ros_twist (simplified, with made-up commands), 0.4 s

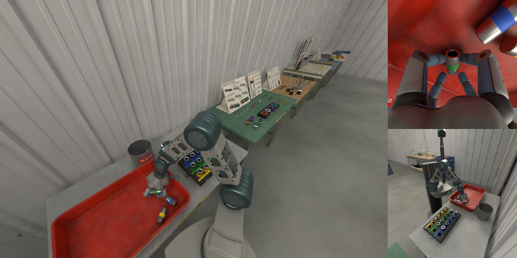R 429 195 835, 8 32 -94, -51 83 24, 47, tips 0 -33 157, 34 0 157, 0 34 157, -34 0 157. Base. Camera 19 130 1561, 72 -31 -63, -39 -92 0

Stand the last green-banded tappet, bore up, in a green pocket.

twist: {linear: {x: 0.000, y: 0.000, z: -0.005}, angular: {x: 0.00, y: 0.00, z: 0.00}}
gripper: {position: 0.025}
thumb: {thumb_x: 0.000, thumb_y: 0.001, thumb_z: -0.004}
index: {index_x: -0.008, index_y: 0.000, index_z: -0.006}
middle: {middle_x: 0.000, middle_y: -0.006, middle_z: -0.005}
ring: {ring_x: 0.007, ring_y: 0.000, ring_z: -0.005}
cmd_vel: {linear: {x: 0.000, y: 0.000}, angular: {z: 0.000}}
